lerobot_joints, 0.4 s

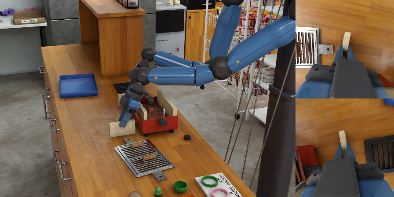R joints 29 5 104 9 -84 -19, 515 -412 59, 45 -6 -89, -14 -99 0, 16. L joints -35 45 42 -12 -65 30, 665 -138 58, 42 -6 -91, -13 -99 1, 16. Torso joints 831. Base. Camera 1221 1280 839, -39 -83 -40, -90 43 0
{"right_j1.pos": 28.5, "right_j2.pos": 5.0, "right_j3.pos": 104.4, "right_j4.pos": 9.2, "right_j5.pos": -83.9, "right_j6.pos": -19.4, "right_grip.pos": 17, "left_j1.pos": -34.7, "left_j2.pos": 45.0, "left_j3.pos": 41.8, "left_j4.pos": -12.1, "left_j5.pos": -64.5, "left_j6.pos": 30.3, "left_grip.pos": 17, "t1.pos": 831.4, "forward.pos": 0.0, "left.pos": 0.0, "turn_left.pos": 0.0}

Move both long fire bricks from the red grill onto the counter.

{"right_j1.pos": 28.5, "right_j2.pos": 5.1, "right_j3.pos": 104.8, "right_j4.pos": 9.1, "right_j5.pos": -84.3, "right_j6.pos": -19.3, "right_grip.pos": 34, "left_j1.pos": -34.7, "left_j2.pos": 44.6, "left_j3.pos": 43.8, "left_j4.pos": -12.0, "left_j5.pos": -65.9, "left_j6.pos": 30.0, "left_grip.pos": 34, "t1.pos": 831.4, "forward.pos": 0.0, "left.pos": 0.0, "turn_left.pos": 0.0}
